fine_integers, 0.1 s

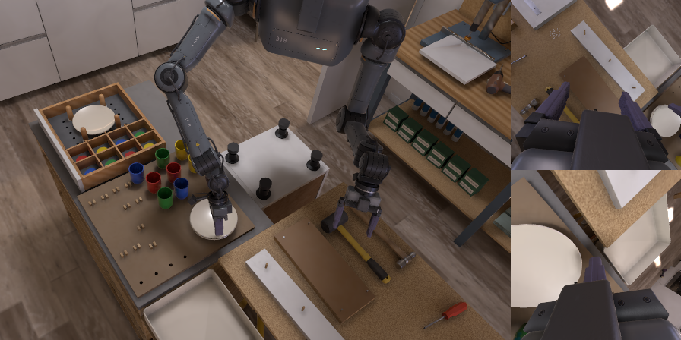R 549 -130 113, 38 18 -91, 82 38 42, 0. L 559 280 355, 50 0 -87, 0 -100 0, 94. Camera 1307 22 1443, -63 -5 -78, -22 97 11
54867,-12999,11345,15345,24141,5411,0,55873,28036,35512,30299,14,8114,9400

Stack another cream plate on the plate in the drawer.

55047,-13006,10344,15349,24136,5414,0,55871,28032,35516,30301,17,8115,9400
